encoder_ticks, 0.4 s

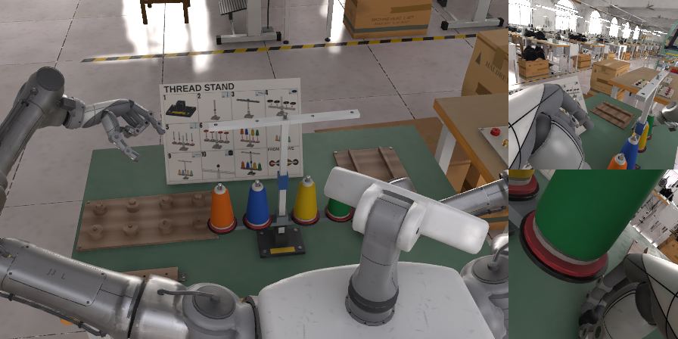R joints 74 67 -101 130 27 -59 95, 572 -187 18, 0 -1 -100, 99 17 0, 11, tips 16 36 134, 26 63 136, 7 64 135, -11 43 68. L joints 83 94 -65 94 157 -67 -7, 557 337 367, -33 -63 -70, -81 57 -14, 47, tips 12 -8 134, 16 -94 136, 7 -47 80, -11 -43 72. Torso joints 560. Base. Camera -358 210 1028, 76 -9 -64, -12 -99 -1
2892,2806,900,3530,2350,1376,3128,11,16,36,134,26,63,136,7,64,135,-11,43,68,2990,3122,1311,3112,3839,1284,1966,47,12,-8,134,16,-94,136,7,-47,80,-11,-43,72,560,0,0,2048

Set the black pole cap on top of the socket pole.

2975,2889,907,3547,2472,1438,3037,0,19,63,123,23,47,130,6,52,129,-11,44,63,2989,3122,1311,3112,3839,1284,1966,46,12,-8,134,16,-94,136,7,-47,80,-11,-43,72,561,0,0,2048
